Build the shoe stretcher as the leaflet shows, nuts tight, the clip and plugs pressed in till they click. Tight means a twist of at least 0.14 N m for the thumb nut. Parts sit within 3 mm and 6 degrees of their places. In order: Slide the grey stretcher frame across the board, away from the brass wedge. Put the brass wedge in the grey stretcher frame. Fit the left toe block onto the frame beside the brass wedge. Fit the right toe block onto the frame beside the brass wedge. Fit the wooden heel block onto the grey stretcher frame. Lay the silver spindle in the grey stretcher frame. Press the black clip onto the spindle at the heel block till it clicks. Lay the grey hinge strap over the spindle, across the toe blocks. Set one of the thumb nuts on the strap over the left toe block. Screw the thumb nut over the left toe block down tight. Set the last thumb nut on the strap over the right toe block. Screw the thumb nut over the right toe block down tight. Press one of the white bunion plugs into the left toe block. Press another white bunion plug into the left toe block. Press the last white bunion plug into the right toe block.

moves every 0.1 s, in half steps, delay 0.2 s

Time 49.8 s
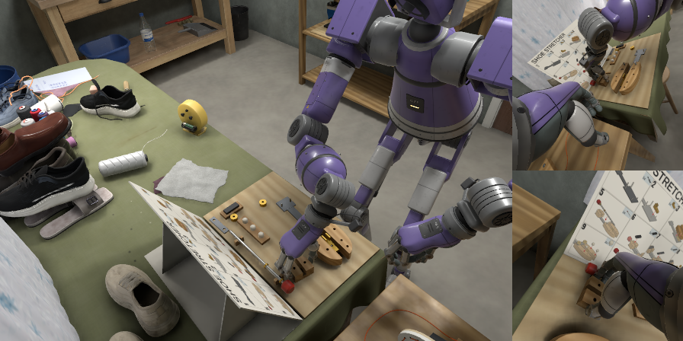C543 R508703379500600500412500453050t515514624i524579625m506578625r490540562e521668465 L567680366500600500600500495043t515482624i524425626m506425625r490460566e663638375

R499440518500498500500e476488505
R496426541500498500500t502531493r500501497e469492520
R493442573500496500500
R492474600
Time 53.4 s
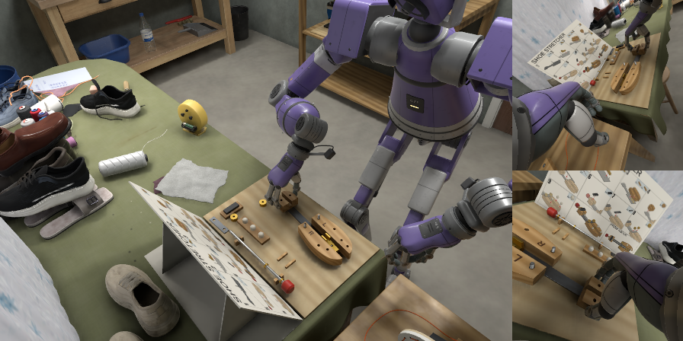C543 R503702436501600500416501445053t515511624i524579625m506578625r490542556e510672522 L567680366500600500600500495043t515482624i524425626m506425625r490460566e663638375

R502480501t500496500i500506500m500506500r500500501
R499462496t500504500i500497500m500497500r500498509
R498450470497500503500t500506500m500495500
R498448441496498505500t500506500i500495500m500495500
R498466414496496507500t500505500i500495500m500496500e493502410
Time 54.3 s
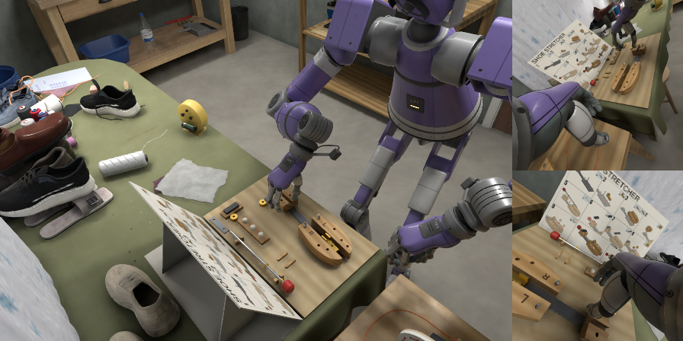C543 R502692420496600497418495443044t515517624i524576626m506575625r490540566e508672504 L567680366500600500600500495043t515482624i524425626m506425625r490460566e663638375

R497500389491494510500m500501500
R497500389491496510500t500497500r500500501
R496500391491496510500t500499500i500501500m500501500
R496500393491494510500e518476424
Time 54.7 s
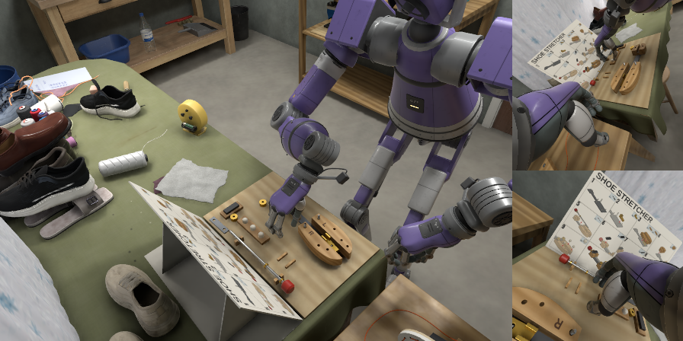C543 R501691398489599492421487441038t515520624i524573625m506573625r490540566e511671487 L567680366500600500600500495043t515482624i524425626m506425625r490460566e663638375

R497504395491494510500e519472426
R496512413493496508500
R499520439494496507500
R499518468
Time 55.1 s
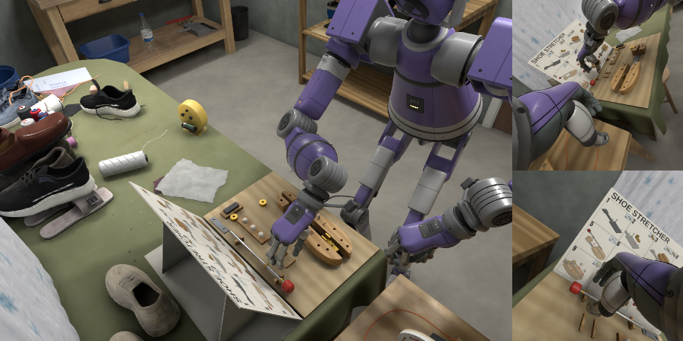C543 R500691375483598486424478439040t515519624i524574625m506574625r490540566e515667470 L567680366500600500600500495043t515482624i524425626m506425625r490460566e663639375

R499510489
hold
hold
R499520502t500502500i500498500m500498500
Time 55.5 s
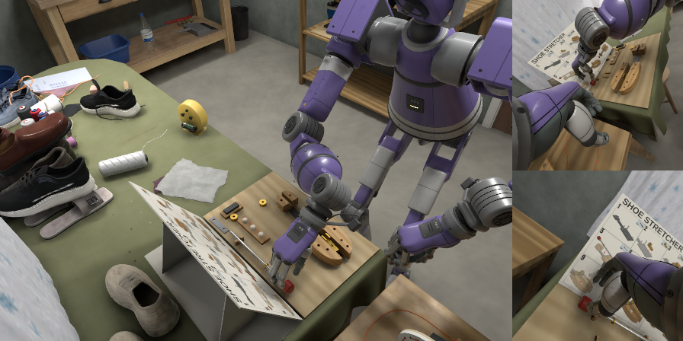C543 R500694367481597484426475438040t515519624i524574625m506574625r490540566e518665465 L567680366500600500600500495043t515482624i524425626m506425625r490460566e663638375

R499540502499500502500t500507499i500496499m500497499r500500499
R500552500t500501500i500499500m500499500
R500548500t500507499i500497499m500497499
R500532500t500500501i500499501m500499501
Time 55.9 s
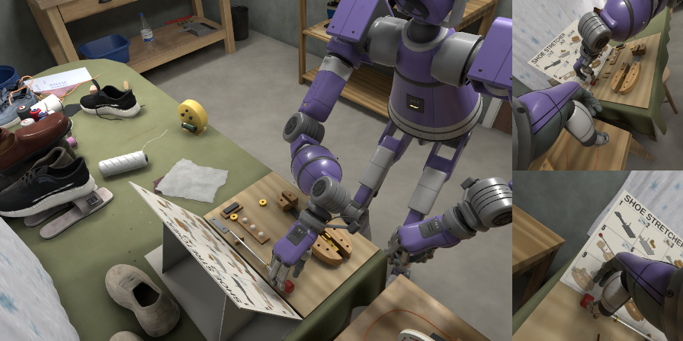C543 R500698367480597484426474438036t515522624i524572625m506573625r490540566e519666465 L567680366500600500600500495043t515482624i524425626m506425625r490460566e663638375

Rt500503500i500496500m500496500r500500501
R500504500t500503501m500496501
Rt500504500i500495500m500495500
Rt500504500i500496500m500495500
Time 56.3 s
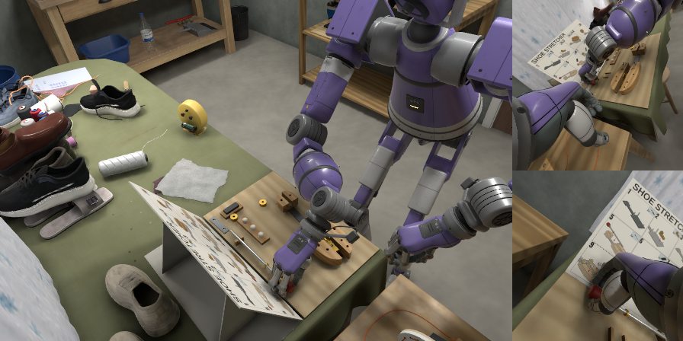C543 R500705367480597483426474438029t515525624i524569625m506570625r490540566e521668466 L567680366500600500600500495043t515482624i524425626m506425625r490460566e663638375

Rt500500499i500498500m500499500
Rt501514497i499495499m500494498r500500498
Rt502526491i498490497m500489495r500500497
Rt504534486i498485495m499484493
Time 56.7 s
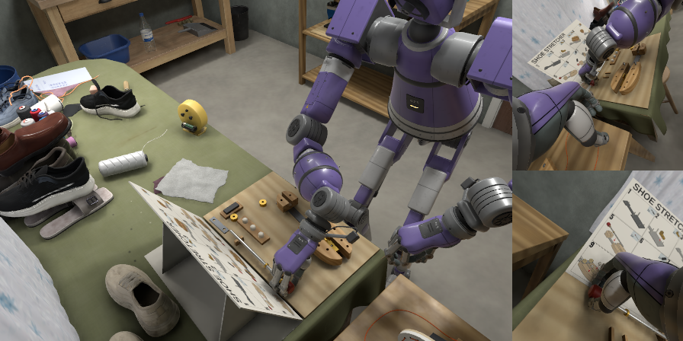C543 R500705367480597483426474438025t515526625i524567626m506567626r490540566e521668466 L567680366500600500600500495043t515482624i524425626m506425625r490460566e663638375

Rr500500497
R498496499t504532487i498483494m499483493r500500497
R498488499
R500478500r500501497
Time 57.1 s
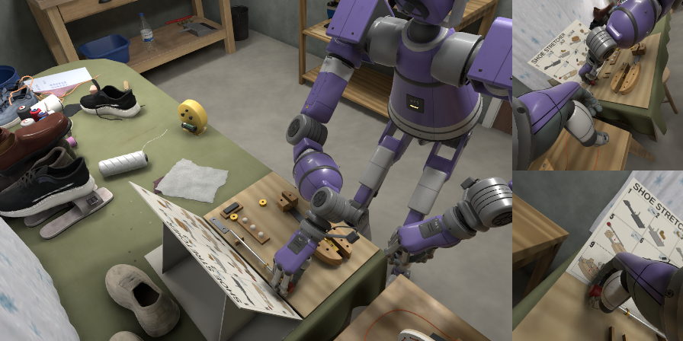C543 R500705367480597484426474438021t515530624i524566625m506566625r490540563e521668466 L567680366500600500600500495043t515482624i524425626m506425625r490460566e663638375

R500470500
R499466502
R501444504i498484495m499484493r500501497e482484497
R504424514500496500500e474480505
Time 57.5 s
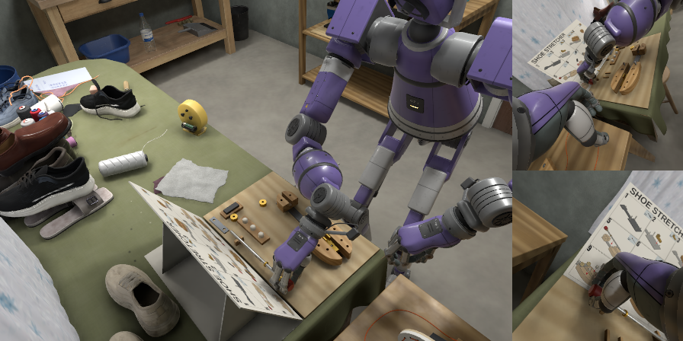C543 R500701367480597483426474438021t515529624i524566625m506566625r490541559e520667466 L567680366500600500600500495043t515482624i524425626m506425625r490460566e663638375

R512430543500474500500e452494549
R518458580500448500500r500501499e433508601
R523484607502434501500
R525494614500428500500
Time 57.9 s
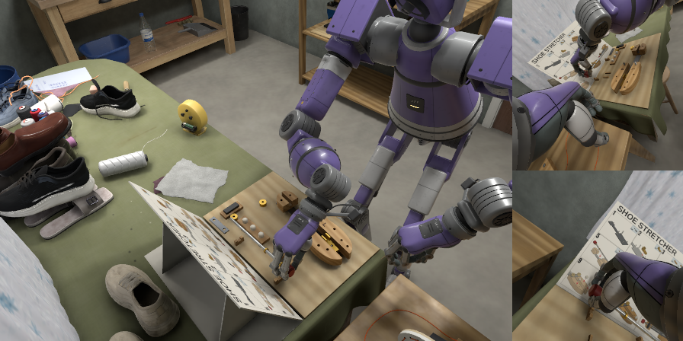C543 R501688370481596481430473433021t516530624i525566625m506565625r490542557e514665469 L567680366500600501600500495043t515482624i524425626m506425625r490460566e663638375

R529500615501426498500
R530502613502428499500t501532487
R525502616502424499500
R517502613502422499500
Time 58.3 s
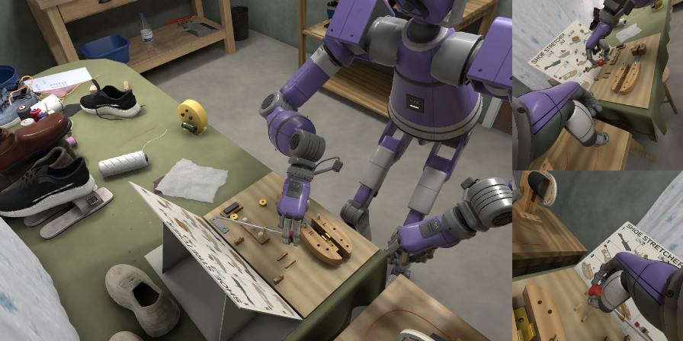C543 R506686392491596475470473408021t517530624i525566625m505565625r490543556e500664498 L567680366500600501600500495043t515482624i524425626m506425625r490460566e663638375

R504500599501424498500
R495500582501430498500
R487500565501430498500
R484500556501424498500
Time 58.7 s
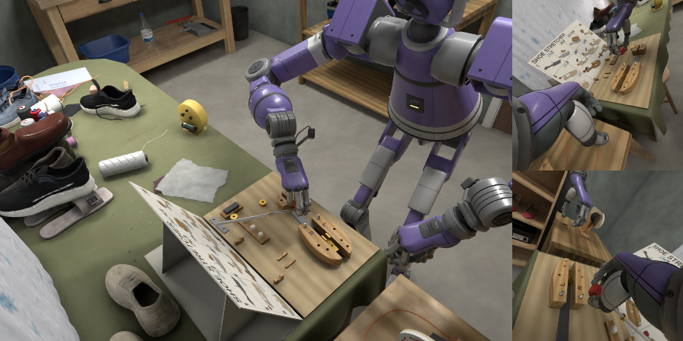C543 R511687417506597475527475407020t517530624i525566625m505566625r490543556e490645525 L567680366500600500600500495043t515482624i524425626m506425625r490460566e663638375

R480498548499418498500
R477498543499414498500t500531487
R473498542501412498500
R469500541500412500500
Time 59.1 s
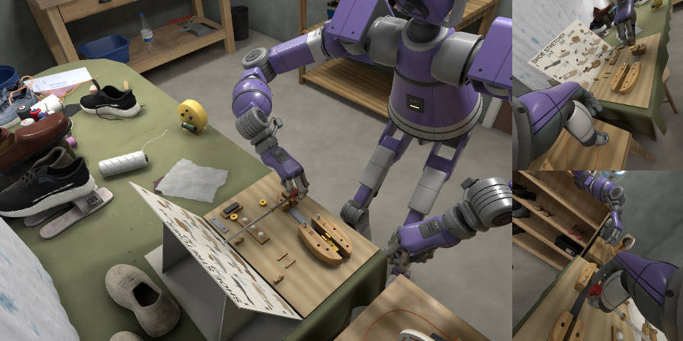C543 R509687427517597481566475429020t517530624i525566625m505566625r490543556e489644524 L567680366500600500600500495043t515482624i524425626m506425625r490460566e663638375

R467500540500412500500e491494416
R468500539502412501500e494488415
R468502537502412501500e493478417
R469506535502412501500e492462421
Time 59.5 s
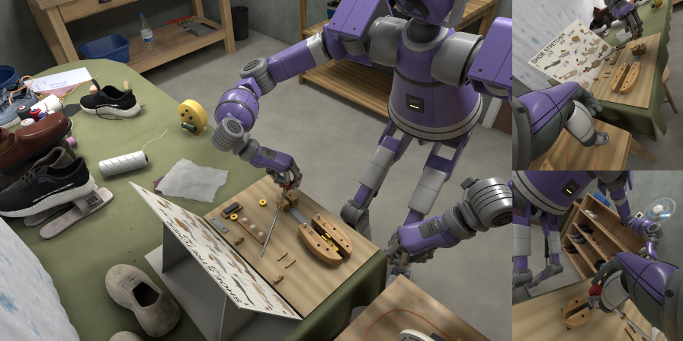C543 R503687437525596494595474481020t516530624i525565625m505566625r490543556e488645510 L567680366500600500600500495043t515482624i524425626m506425625r490460566e663638375

R473508530502422501500e492456433
R478514525501440502500e494464455
R484528518501462502500e498478472
R490538512e501488484
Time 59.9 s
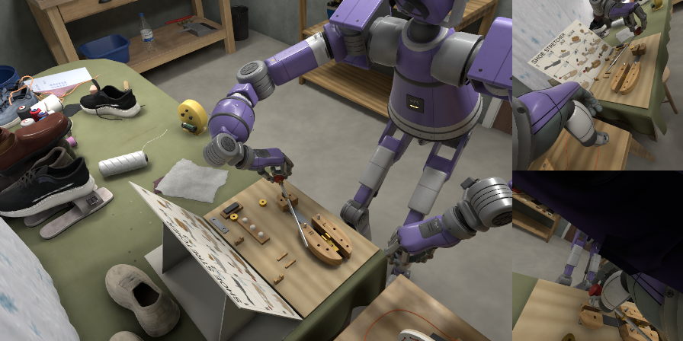C543 R497687444525596509589474537020t516530624i525565625m505566625r490543556e486638495 L567680366500600500600500495043t515482624i524425626m506425625r490460566e663638375

R494538505500494500500e501494488
R498522501
hold
hold
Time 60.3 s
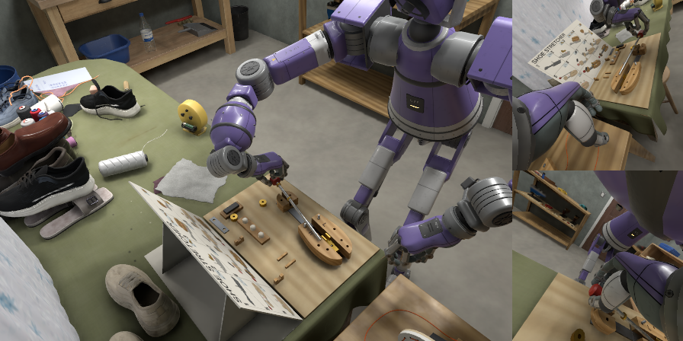C543 R495694447522597514582474552020t516530624i525565625m505566625r490543556e486635491 L567680366500600500600500495043t515482624i524425626m506425625r490460566e663638375

hold
R500496500500496500500t500531487i497483494m500483492
R500494500500492500500e500490494
R502496501500488500500e499484489
